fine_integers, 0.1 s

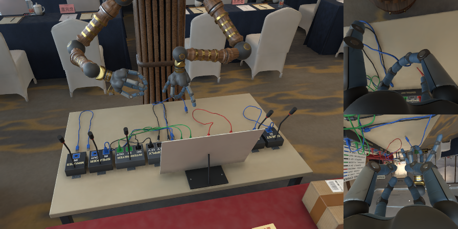R 528 -197 223, 10 90 -42, -59 40 70, 37, tips 0 -28 179, 29 0 179, 0 29 179, -29 0 179. L 457 21 90, 1 -1 -100, -62 79 -1, 0, tips 0 7 162, 120 0 176, 0 -7 162, -118 0 176. Base. Camera 1774 -275 965, -79 15 -60, 19 98 0
52803,-19747,22320,-6586,22524,13776,3727,0,-2824,17884,2857,10,17853,36,2863,17889,-2853,22,17858,45692,2112,9040,-10259,29606,-158,0,0,673,16159,11999,-7,17561,-13,-728,16157,-11779,10,17631,0,0,0

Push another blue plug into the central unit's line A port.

52840,-19753,22298,-6583,22532,13775,3753,0,-2900,17814,2907,10,17822,36,2894,17903,-2802,34,17857,43632,5323,10086,-10035,29796,-25,0,0,-418,15255,11873,-7,17624,-25,1047,14659,-11636,10,17672,3,-11,-4
